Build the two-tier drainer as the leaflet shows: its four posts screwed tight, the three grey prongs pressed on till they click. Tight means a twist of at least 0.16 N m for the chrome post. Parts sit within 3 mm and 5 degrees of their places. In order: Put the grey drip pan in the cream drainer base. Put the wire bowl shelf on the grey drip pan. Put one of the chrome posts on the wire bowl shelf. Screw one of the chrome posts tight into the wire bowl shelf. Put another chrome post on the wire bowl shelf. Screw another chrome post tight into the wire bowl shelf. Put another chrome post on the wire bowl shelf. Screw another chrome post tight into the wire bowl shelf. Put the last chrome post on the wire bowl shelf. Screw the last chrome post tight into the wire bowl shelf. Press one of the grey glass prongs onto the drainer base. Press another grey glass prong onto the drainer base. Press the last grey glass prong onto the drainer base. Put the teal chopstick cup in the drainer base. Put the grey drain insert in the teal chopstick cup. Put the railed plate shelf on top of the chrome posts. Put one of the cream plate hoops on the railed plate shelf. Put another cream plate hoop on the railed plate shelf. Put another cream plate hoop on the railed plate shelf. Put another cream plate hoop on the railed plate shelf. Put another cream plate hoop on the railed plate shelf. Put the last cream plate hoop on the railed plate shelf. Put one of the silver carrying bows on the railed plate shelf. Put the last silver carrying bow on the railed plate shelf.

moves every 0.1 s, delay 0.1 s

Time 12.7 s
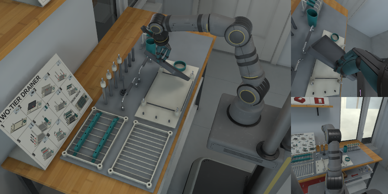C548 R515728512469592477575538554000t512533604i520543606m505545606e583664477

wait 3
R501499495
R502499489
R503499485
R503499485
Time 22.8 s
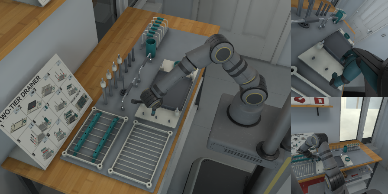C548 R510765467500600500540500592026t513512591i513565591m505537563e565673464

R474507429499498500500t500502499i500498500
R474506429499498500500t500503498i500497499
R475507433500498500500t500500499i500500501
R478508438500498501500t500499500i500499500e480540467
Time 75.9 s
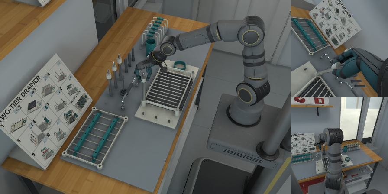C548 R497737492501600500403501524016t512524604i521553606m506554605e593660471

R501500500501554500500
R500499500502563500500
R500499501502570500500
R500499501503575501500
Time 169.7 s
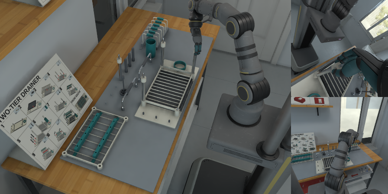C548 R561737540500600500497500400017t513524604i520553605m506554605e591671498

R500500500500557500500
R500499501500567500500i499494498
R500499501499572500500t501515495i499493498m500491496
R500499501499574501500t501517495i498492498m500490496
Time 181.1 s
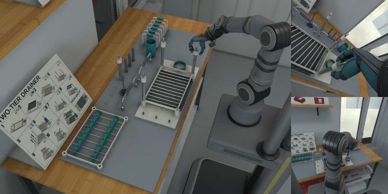C548 R562737539501600499419501558031t513518605i520561605m505561606e610657463

R499498502501425502500
R499499502500425501500
R500500501500425501500
R500501500499425500500e475524550
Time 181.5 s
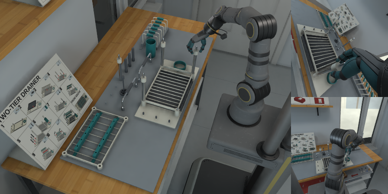C548 R561737540500600501403500478031t513518605i520561605m505561606e601660478

R501501500499426500500
R500501500499426500500t500501500m500499500
R500500501499433500500t500505500i500496500m500495500
R500500501499442500500t500505500
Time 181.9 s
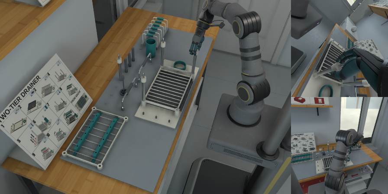C548 R561737540500600501447501416030t513518605i520561605m505561606e593667492

R500500501499458500500t500505500i500496500m500494500
R500500500500474500500t500504500i500496500m500494500
Rt500504500i500496500m500499499
Rt500499500i500496500
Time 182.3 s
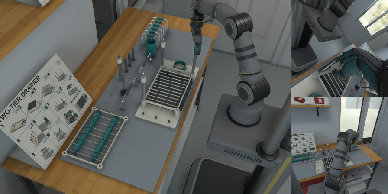C548 R561737540499600500493500400021t513523605i520556605m505556606e589671497

Rt500504499i500499500m500496499
Rt500512497i499497499m500492498
Rt501515495i499495498m500491497
Rt501514496m500492497
hold
R500499500500508499500
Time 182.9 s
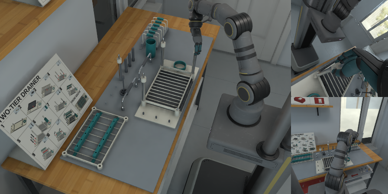C548 R561737540499600500500500400017t513524604i520554605m505554605e588671497

R500499500500520499500
R500499500500537500500
R500499500500552500500
R500499500500563500500
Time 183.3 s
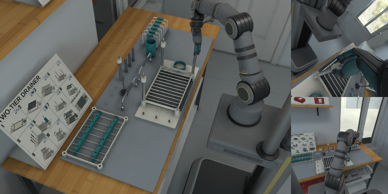C548 R561737540500600500485500401017t513524604i520554605m505554605e590670496

R500499501500570500500t501515496i499495499m500491497
R499499501500573501500t501517495i499494499
R500499501500575501500t501518494i499493498m500489496
R500499501500575501500t501519493i499492497
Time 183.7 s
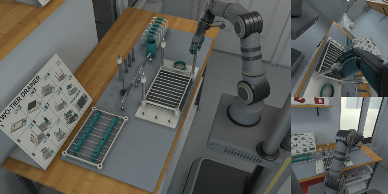C548 R561737540501600501426501432017t514525604i520554605m505554606e596664488

R500499501499575501500
R500499501499574501500
R500499501500574501500
R500499501500572500500
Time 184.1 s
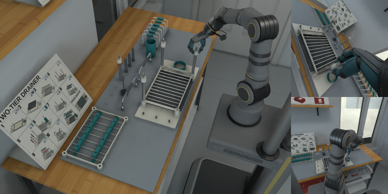C548 R561737540500600500400500504017t514525604i520554605m506554606e604658473

R500499501501568500500
R500499501501562501500
R500499501502555501500
R500499501502550501500
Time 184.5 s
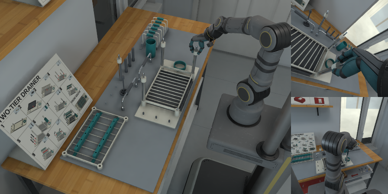C548 R561737540501600499428502569017t514526604i520554605m506555606e610657459

R500499502501548501500
R500499501501551500500e471502486
R500499502500557500500t500517494m499488495
R500500501500564499500t500514496i499492498m499489496
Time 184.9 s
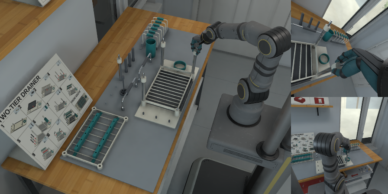C548 R561737539499600499472501596017t514526604i520554605m506555606e606658453

R501500501500569499500t500516495m499488496
R501499501501572499500t500517494i498491497m499488495
R501498502502574500500
R501498502503569500500t499508498i499496499m500494498
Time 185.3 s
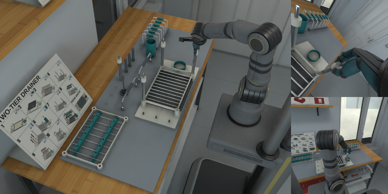C548 R561738539500600498538502593016t514526604i521554605m506555606e601657461

R501498502502560499500t499500500i501500500m500500501
R501499501501544498500t500499500i501501500m500501500
Ri500502500m500502500
R501500500500505499500t501500499i500503500m500503499
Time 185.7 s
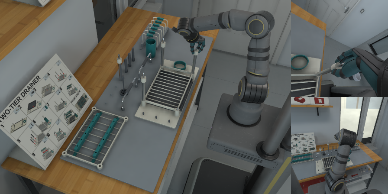C548 R561737540499600500586501550020t513523605i521555605m506556606e604662487

R501500500500485499500t501498499i500504500m500504499
R500499500500466500500t500496500i500504501m500505500
R500499500500450500500t499495500i499503500m500503500
R500501499499440500500t499497500i499502500
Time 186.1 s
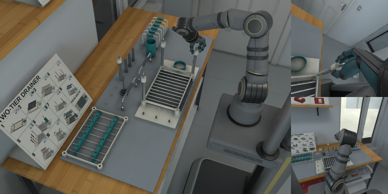C548 R561737540500600500584500554027t514520604i521559605m506560605e604662486

R500502499500433499500t499499500
R500501500501431499500
R500498502502431500500
R500495504503434501500
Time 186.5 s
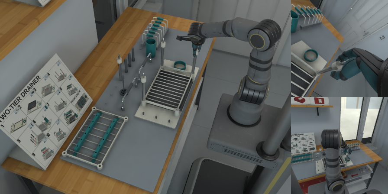C548 R561738539500600497543502590031t513517604i520561605m506561605e600658460

R500495504503440502500
R500497503502446502500
R501499503502451501500
R501500502501452500500
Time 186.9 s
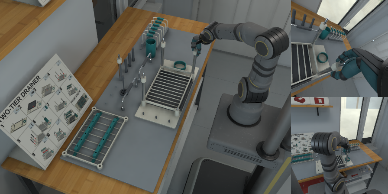C548 R561737539500600499470501595031t513517604i520561605m506561605e605658453

R501501502501449500500
R500500502501444500500
R499500502501437501500
R499499502501431501500
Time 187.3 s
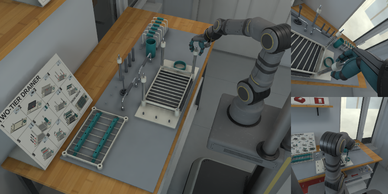C548 R561737539501600499427502568031t513517604i520561605m506561605e611657459

R499498502501427502500
R499498502501426502500
R500499502500425502500
R500500501500425501500
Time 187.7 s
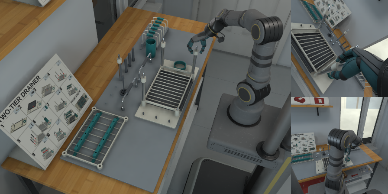C548 R561737540501600500401501512031t513517604i520561605m506561605e604658473

R500501501499425500500
R500501500499426500500
R500501500499426500500
R500500500499430500500t500504500i500496500m500495500
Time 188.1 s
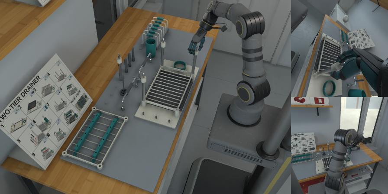C548 R561737540500600501421501439031t513517604i520561605m506561605e595664488

R500500500499439500500t500505500
R500500500499452500500t500505500i500495500m500494500
R500500500500470500500t500504500i500495500m500494500
R499500500500484500500t500504500i500495500m500497500
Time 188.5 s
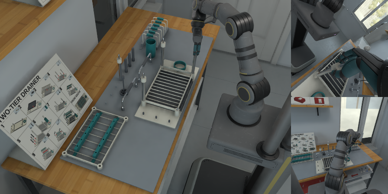C548 R561737540500600500486500401022t513522604i520557605m506556606e589670496

R500499501t500499500i500495500m500500499
Rt500502500i500499500m500497499
Rt500510498i499497499m500493498
Rt500515496i499494498m499491497
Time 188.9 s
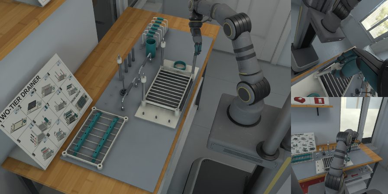C548 R561737540499600500500500400020t513522605i520554606m506555606e587671496

Rt500513496
Rt500513496i499493498m499490497
R500500500500505500500t501517494i498491497m500488495
R499500500500516500500t502520493i498489496m500487495
R500500500500528500500
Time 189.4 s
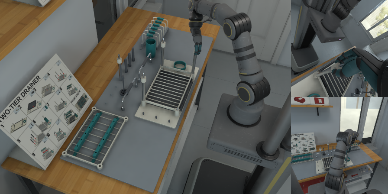C548 R561737540500600500498500400017t513524604i520553605m505554606e587671496

R500500500500536500500
R500500501500538500500t502522492
R500500501500536500500t502525490i498488496m499486494
R500500501500533500500t502527489i498487496m499484493
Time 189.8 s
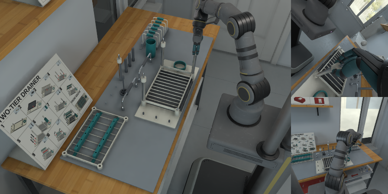C548 R561737540500600500464500407016t513524604i520552605m505554606e590669495

R500499501500532500500t502524491i498488496m499485494
R500499501500531500500t502527489i498487495m499484493
R500500501500530500500t503528488i497486495m499483492
R500500501500530500500
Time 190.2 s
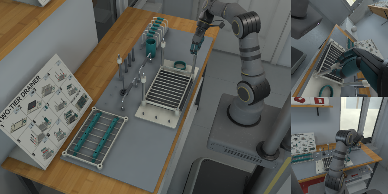C548 R561737540500600500436500424016t513525604i520552605m504554606e594666491

R500500501500530500500
R499500501500530500500i498485494
R500500501500530500500
R500500501500530500500
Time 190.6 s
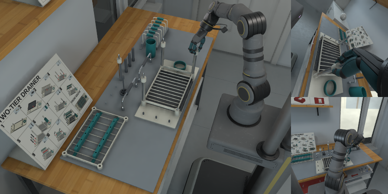C548 R561737540500600500415500447016t513525604i519553605m504553606e597663486

R500499501500530500500
R500499502500530500500
R500499502500530500500
R500500502500530500500
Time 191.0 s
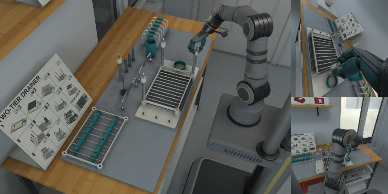C548 R561737540500600500404500472016t513525604i520552605m504553606e600660480

R500500502500529500500
R500499502500526500500
R500499502501519500500
hold
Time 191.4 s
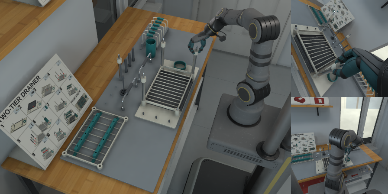C548 R561737539500600499400500504015t511525604i520552605m504554606e604658473

hold
hold
hold
R500500501500500500500
hold
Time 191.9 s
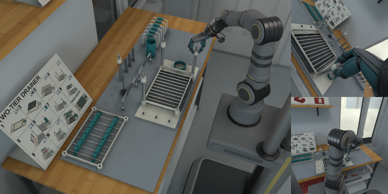C548 R561737539500600500401499511015t510525604i520551605m504554606e605658471

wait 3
R500500502500506500500
R500500502500512500500t508528488i498487495
R500500502500517500500
R500500502500520500500
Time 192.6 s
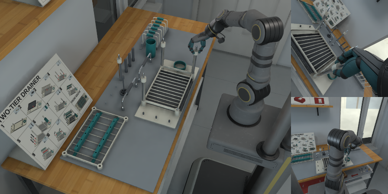C548 R561737539499600500401499515015t510525604i520551605m504554606e606658470

R500500502500521499500
R500500501500521499500
R500500502500516500500
hold
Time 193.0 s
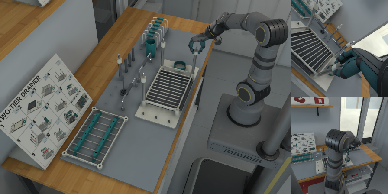C548 R561737539499600500406500535015t509525604i521551605m504555606e608657466

Rt512528488m500481491
hold
hold
hold
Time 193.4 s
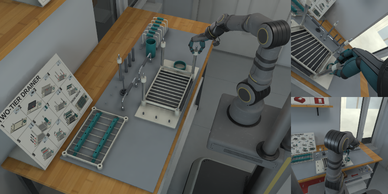C548 R561737539499600500409499542015t509525604i521550605m506555606e609657464

hold
R501500501500500499500t507515495i498493497m499490496
Rt499500500i500499500m500499500
Rt500499500i500501500m500501500
Rt501499500i500501500m500501500
Rt501498500i500502500m500501500
